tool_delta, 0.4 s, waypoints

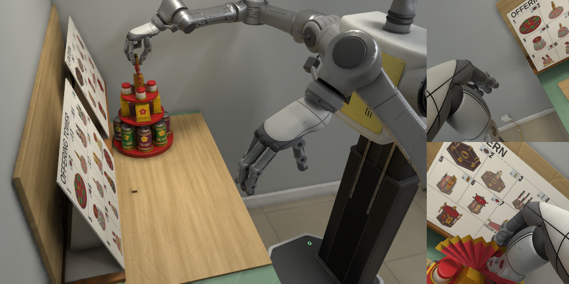R -262 574 1294, -19 98 -6, -95 -20 -25, 5, tips 17 38 134, 25 59 136, 7 60 135, -11 47 60. L 123 433 516, 0 100 0, 90 0 43, 104, tips 9 10 133, 25 -112 135, 7 -113 135, -11 -113 131. Base. Camera 948, 2 59 81, 100 -4 0

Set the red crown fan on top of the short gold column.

R500499503500500500502t500499500i500501500m500501500r500500500 L499500500500500500500 B500500500
